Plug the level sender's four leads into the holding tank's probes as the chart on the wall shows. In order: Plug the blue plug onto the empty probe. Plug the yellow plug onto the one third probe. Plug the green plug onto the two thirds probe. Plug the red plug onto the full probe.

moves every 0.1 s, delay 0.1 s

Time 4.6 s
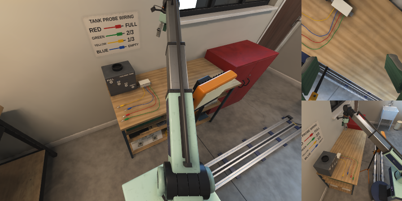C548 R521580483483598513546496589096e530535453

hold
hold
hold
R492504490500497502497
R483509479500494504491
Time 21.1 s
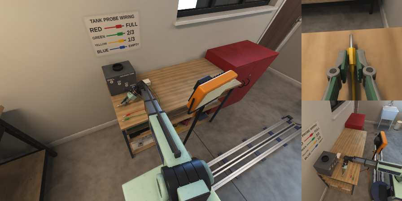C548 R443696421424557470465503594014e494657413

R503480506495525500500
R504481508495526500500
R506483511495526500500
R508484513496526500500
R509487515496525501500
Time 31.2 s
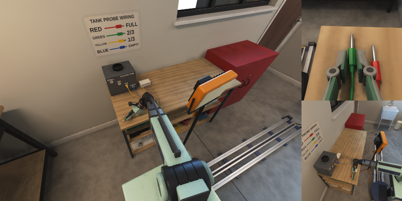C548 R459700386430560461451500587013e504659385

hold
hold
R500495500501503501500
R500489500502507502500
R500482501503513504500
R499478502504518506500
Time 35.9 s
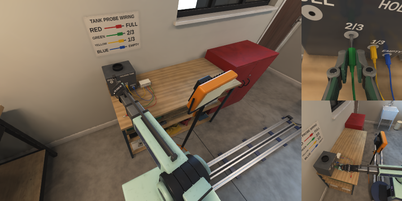C548 R438671446479558579588476541013e463636381

R492500517
R492500519500500500500
R492500517
R493500516
hold
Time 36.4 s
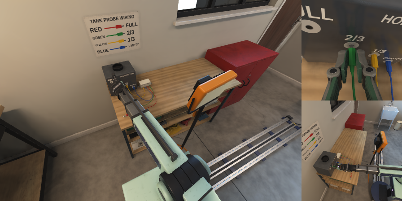C548 R429677449480559578588476540013e453642384

R498500503
R500500500
R501500499
R501500498
hold
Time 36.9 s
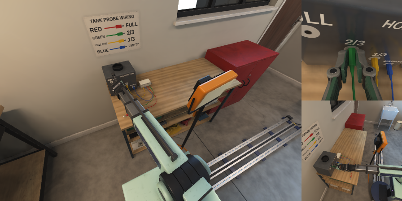C548 R436671452479558579588476541013e461636386

hold
R501500498500500500523
hold
hold
hold
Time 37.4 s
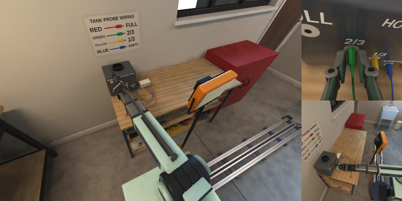C548 R436671451479558579588476541035e461636386

R500500499
hold
R501495497
R503487494501500500500
R505480490506501501500
R508477485513501503500
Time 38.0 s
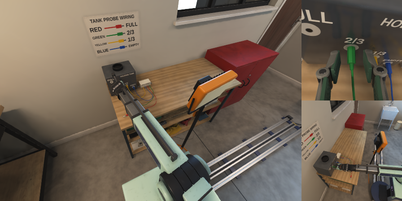C548 R437669450479558579588475541036e462634383

R511481480519499504500
R514488475522496506500
R515495471522491508500
R515500469518486509500
R514503469514482510500
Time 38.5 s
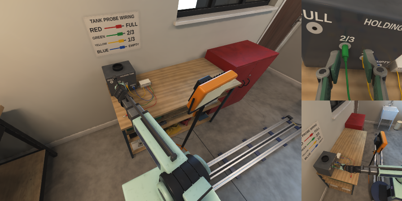C548 R442663442472534590588472538036e473642368

R512504470510479510500
R512505472508477510500
R512506473506475509500
R512507473504474506500
R512509472502474503500
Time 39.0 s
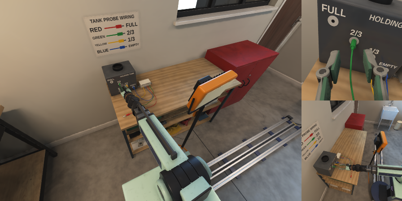C548 R447665431443517581577477559036e492650363

R511511473499474499500
R511512474497474496500
R511513476495475493500
R511514477494475491500
R511514478494476490500
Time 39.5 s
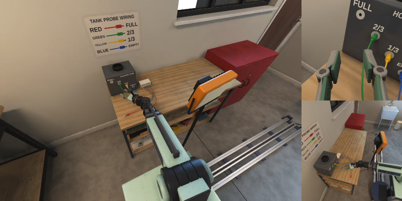C548 R451669420420520556552477582036e505651366

R510514480493476489500
R510515481493476489500
R510516481493477488500
R510516482493477489500
R509516482493477489500
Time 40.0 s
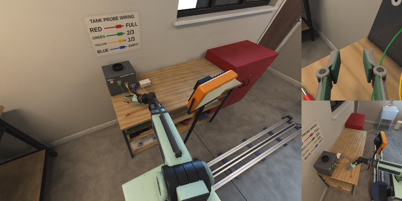C548 R456675412410536526519479596036e512648374

R509517483493476489500
R509518483493476489500
R509518484494476489500
R508518484494476490500
R508518484494476490500
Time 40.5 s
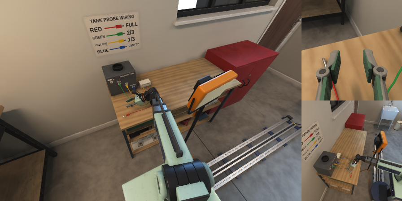C548 R459682405414550493485488598036e512648386

R508519484494475490500
R508518485494478491500
R508516487495482493500
R507512491497487495500
R504507494
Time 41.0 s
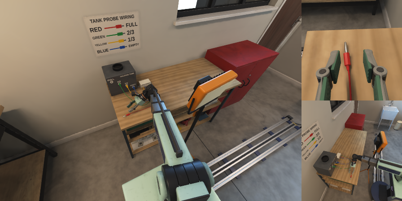C548 R462689399427558465456498590036e509651395

hold
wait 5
R499500500
hold
hold
R495510498
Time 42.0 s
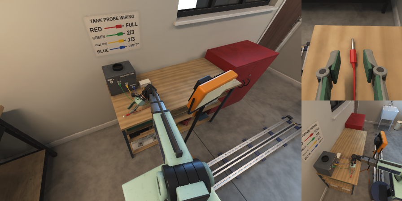C548 R463690398429559461452500588036e508651396

R492520497500499499500
R490526496
R491526496
R493521496500499500500
R495516497
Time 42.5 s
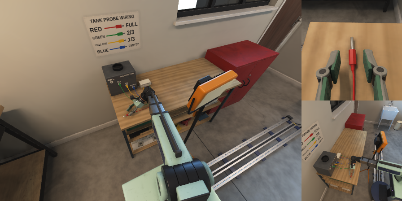C548 R460698397430560461451500587036e505658395

hold
R499504500
hold
R500501500500500500490
R500501500500500500490
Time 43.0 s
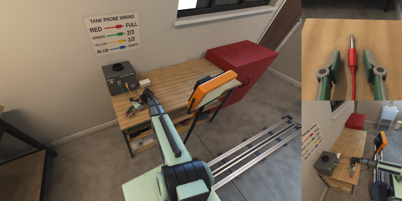C548 R459701396430560460451500587036e504660395

R500501500500500500490
R500501500500500500471
hold
hold
hold
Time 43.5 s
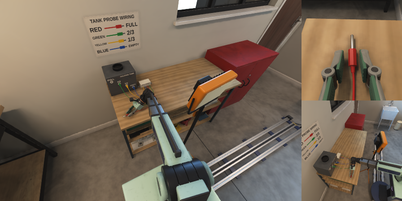C548 R459700396430559460451500587013e504660395

hold
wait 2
R499495501500504501500
R499488501501508502500
R499481501502514505500
R499477502504518507500
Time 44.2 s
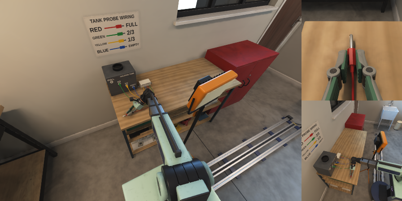C548 R459698396426558466457498590013e506658392

R498476503504521509500
R496475505504523509500
R494476507505523510500
R493476509505523510500
R491478511505523510500
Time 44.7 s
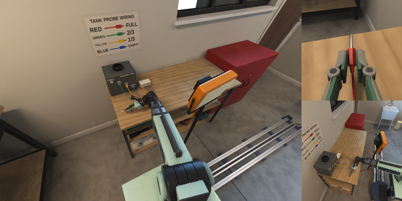C548 R457688399413550493486489598013e511654379

R490480513504523510500
R488482515504523511500
R487484516505523511500
R486485517505523511500
R486485517505523511500
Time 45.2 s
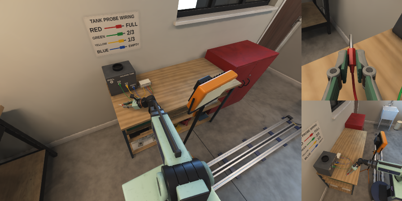C548 R452681404410536523519484597013e509653368

R486485517505523511500
R486485517505523510500
R486485518505524510500
R486485518504524509500
R485485519503524507500
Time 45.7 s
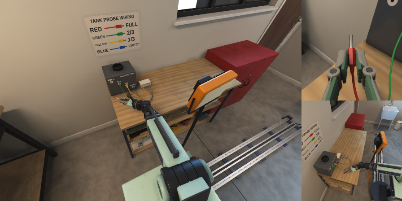C548 R446675412418521553550483585013e501655359

R484485519501525505500
R483484520500525502500
R483484520498525499500
R483484520496524496500
R483484520494523493500
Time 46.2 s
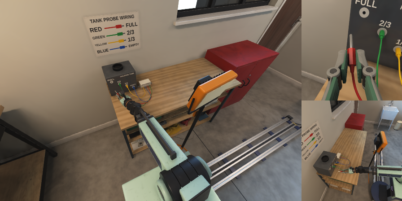C548 R440668420440520577576484563013e486651355

R483484521493523492500
R483483521491522491500
R482482523488519492500
R481483524484516492500
R480489525480511493500
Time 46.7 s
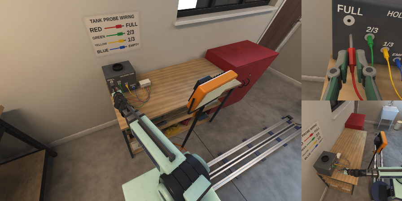C548 R433662428467536587589482542013e467638359

R480494525478506494500
R483499522481502496500
R488501518486500497500
R493502512
R497501506496499499500
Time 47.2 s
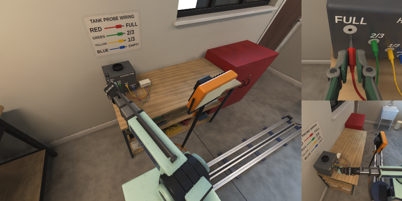C548 R427661437474557578590486541013e457628373

hold
R500500501499500500500
hold
hold
R499500501
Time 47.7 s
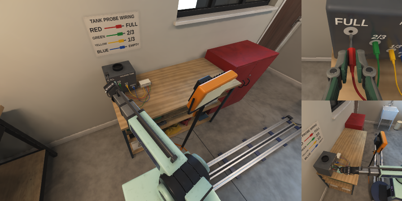C548 R427661437474559577590486541013e456627374

R497500503500501500500
R496500506
R495500509
R495500511
R494500514
R493500516
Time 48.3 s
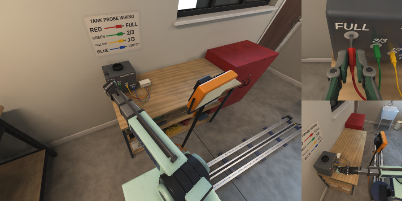C548 R425661440475559577590486541013e454627377

R492500517
R492500518
R492500518
hold
hold
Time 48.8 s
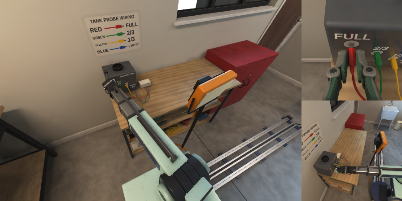C548 R415667443476560576591486540013e443633380

R498500505
R500499500
R500499498
R501499497
hold
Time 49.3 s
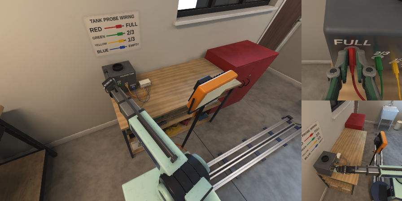C548 R422661446475559577590486541013e452627382

hold
R501499497500500500523
hold
hold
hold
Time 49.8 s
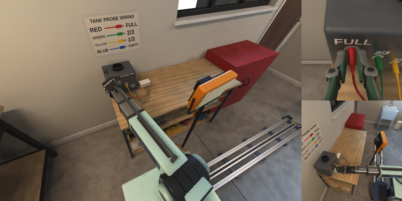C548 R423661445475559577590486541034e452627381

hold
hold
R501496498500500500507
R503487495
R506476487500500500513
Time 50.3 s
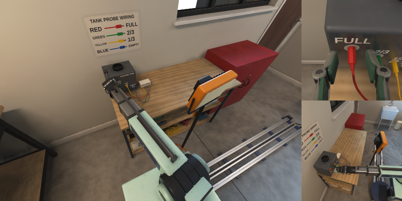C548 R423660444475559577590486541043e452626381

R510466478
R515460467500500500518
R519456458
R522455450500500500521
R524455447
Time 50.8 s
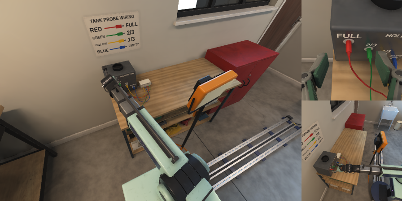C548 R429644431475559577590486541082e458613368

R523459450500500500514
R520465458
R514476470
R507486483
hold
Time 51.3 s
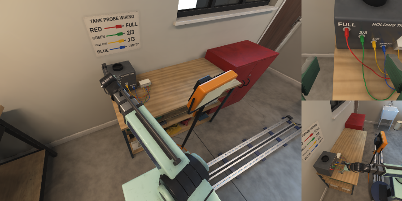C548 R436631416475559577590486541096e466603353

hold
hold
hold
hold
hold
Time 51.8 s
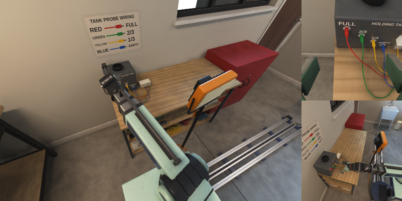C548 R436631415475559577590486541096e466602353

hold
hold
hold
hold
hold
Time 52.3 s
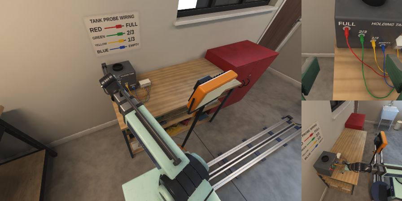C548 R436631415475559577590486541096e466602353

done
